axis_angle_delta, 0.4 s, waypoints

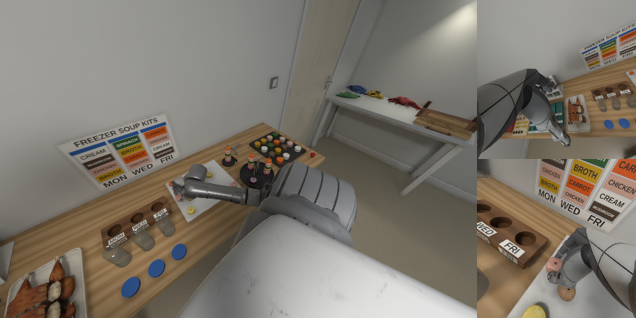R 605 -318 50, 4 29 -96, 99 -16 0, 15, tips 15 28 134, 16 72 135, 7 47 74, -11 44 66. L 473 119 636, 0 0 -100, -100 0 0, 104, tips 9 10 133, 25 -112 135, 6 -113 135, -11 -113 131. Base. Head -59 43. Camera 98 -72 765, 37 -63 -68, -86 -51 0

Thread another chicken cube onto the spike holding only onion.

right position: -2.5 -3.0 7.5; rotation: 0.01 -0.04 -1.00 6.8; gripper: 0.1; thumb: 0.1 1.1 -0.2; index: 0.1 -1.1 -0.3; middle: 0.0 0.0 -0.5; ring: 0.0 0.1 -0.4
left position: 0.0 0.0 0.0; rotation: -0.31 -0.95 -0.02 0.1
base: 0.0 0.0 0.0
